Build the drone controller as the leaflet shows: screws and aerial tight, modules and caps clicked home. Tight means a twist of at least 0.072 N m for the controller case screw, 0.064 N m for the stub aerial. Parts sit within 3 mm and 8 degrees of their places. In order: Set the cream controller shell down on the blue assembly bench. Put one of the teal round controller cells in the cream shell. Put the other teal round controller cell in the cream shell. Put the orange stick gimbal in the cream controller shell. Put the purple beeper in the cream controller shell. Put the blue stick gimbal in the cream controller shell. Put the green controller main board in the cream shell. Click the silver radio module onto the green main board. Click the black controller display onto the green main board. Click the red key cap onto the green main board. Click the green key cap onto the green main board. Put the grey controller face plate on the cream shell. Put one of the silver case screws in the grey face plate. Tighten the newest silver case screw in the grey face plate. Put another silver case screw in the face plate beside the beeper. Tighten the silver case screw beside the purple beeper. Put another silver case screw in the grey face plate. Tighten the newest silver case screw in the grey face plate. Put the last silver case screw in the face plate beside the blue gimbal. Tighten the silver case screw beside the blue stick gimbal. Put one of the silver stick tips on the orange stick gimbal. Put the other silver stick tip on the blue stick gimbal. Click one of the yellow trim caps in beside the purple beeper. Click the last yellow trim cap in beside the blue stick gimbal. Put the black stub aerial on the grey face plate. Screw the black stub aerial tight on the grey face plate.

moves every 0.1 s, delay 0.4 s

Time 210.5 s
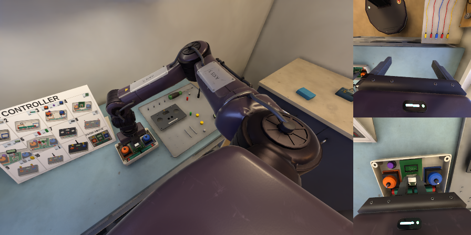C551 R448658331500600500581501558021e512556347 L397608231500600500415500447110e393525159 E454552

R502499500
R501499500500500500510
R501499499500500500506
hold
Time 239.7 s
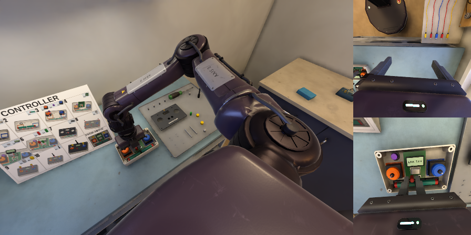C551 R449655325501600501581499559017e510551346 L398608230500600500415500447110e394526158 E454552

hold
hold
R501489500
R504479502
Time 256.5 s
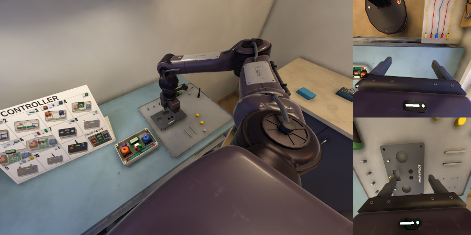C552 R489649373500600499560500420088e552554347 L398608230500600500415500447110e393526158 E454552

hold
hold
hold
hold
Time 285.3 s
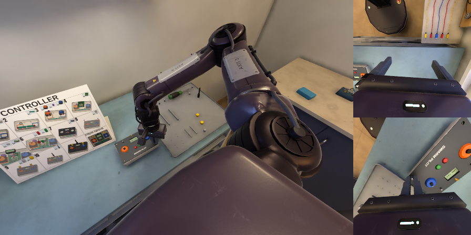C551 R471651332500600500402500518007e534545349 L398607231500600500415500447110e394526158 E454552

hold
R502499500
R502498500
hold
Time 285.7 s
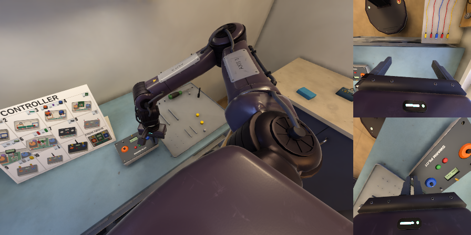C551 R471651332500600500402500518007e534545349 L398607231500600500415500447110e394526158 E454552

hold
hold
hold
hold
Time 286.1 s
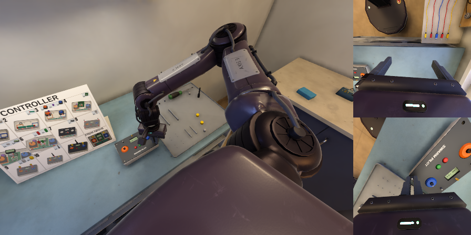C551 R472651332500600500402500518007e534545349 L398607231500600500415500447110e394526158 E454552

R501500499
R501501499
R501502499
hold
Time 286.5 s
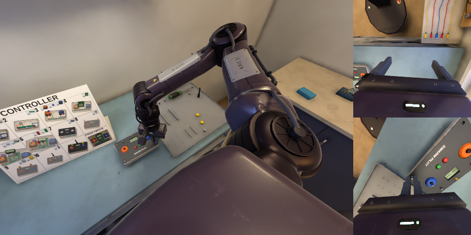C551 R472651331500600500402500518007e534545349 L398607231500600500415500447110e394526158 E454552

hold
hold
hold
hold
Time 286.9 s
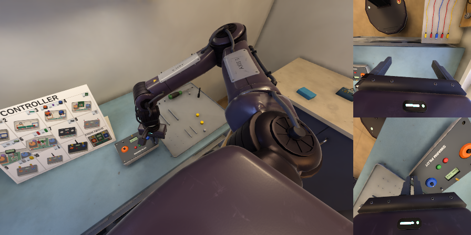C551 R472651331500600500402500518007e534545349 L398607231500600500415500447110e394526158 E454552

hold
R501500500
R501498500
hold
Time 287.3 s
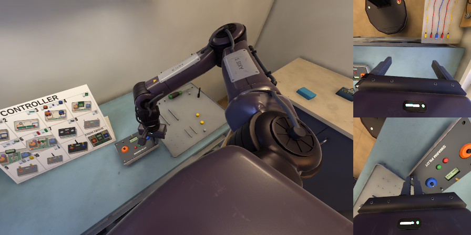C551 R472651331500600500402500518007e534546349 L398607231500600500415500447110e394526158 E454552

R501499499
hold
R501499498
hold
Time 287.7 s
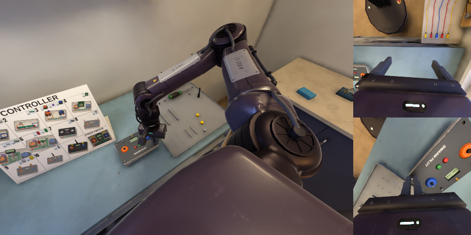C551 R472651332500600500402500518007e534545349 L398607231500600500415500447110e394526158 E454552

hold
R501501500
R501503500
hold
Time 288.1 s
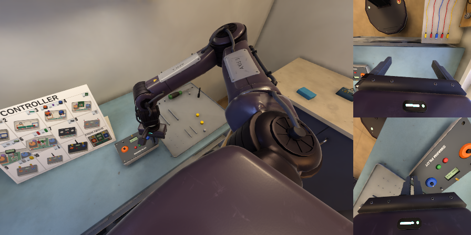C551 R472651331500600500402500518007e534545349 L398607230500600500415500447110e394526158 E454552

hold
hold
hold
hold
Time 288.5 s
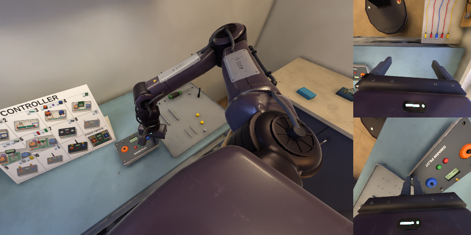C551 R472651331500600500402500518007e534546349 L398607231500600500415500447110e394526158 E454552

hold
R501500499
R501498499
hold
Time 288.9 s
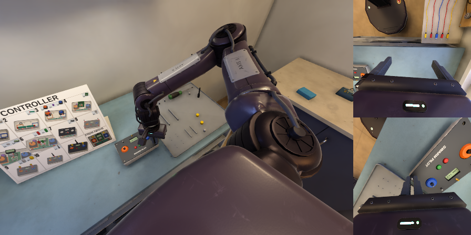C551 R472651331500600500402500518007e534546349 L398607231500600500415500447110e394526158 E454552

hold
R501499500
R501499501
hold
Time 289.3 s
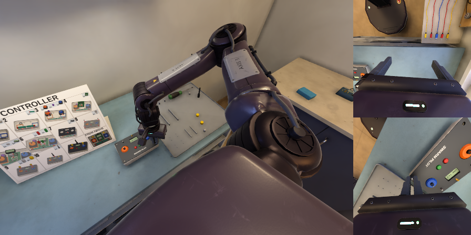C551 R472651331500600500402500518007e534545349 L398607231500600500415500447110e394526158 E454552

R501500501
R501501500
R501503499
hold
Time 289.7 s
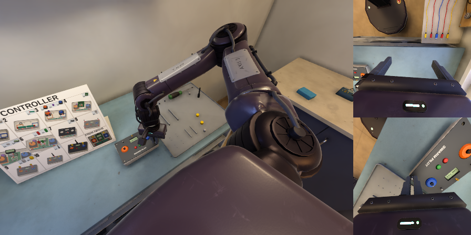C551 R472650331500600500402500518007e534545349 L398607231500600500415500447110e394526158 E454552

hold
hold
hold
hold
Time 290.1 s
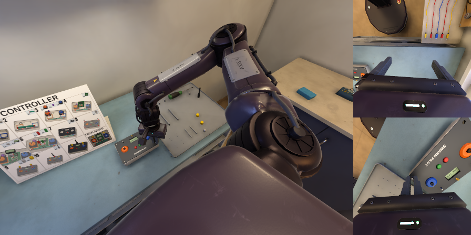C551 R472651332500600500402500518007e534546349 L398607231500600500415500447110e394526158 E454552

hold
hold
R501500499
R501498499
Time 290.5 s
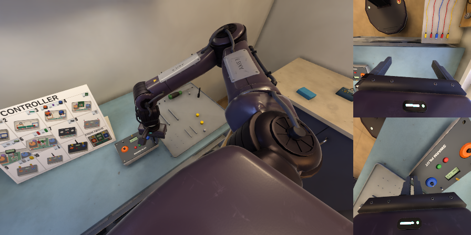C551 R472651332500600500402500518007e534546349 L398607231500600500415500447110e394526158 E454552

hold
hold
R500499499
R500499498
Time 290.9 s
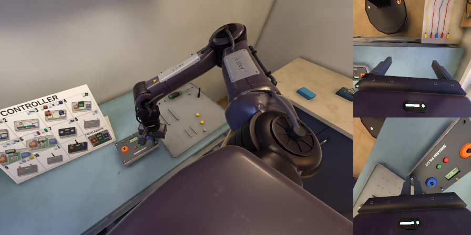C551 R472651332500600500402500518007e534546349 L398607231500600500415500447110e394526158 E454552

R500500498
hold
R501501499
R501502499
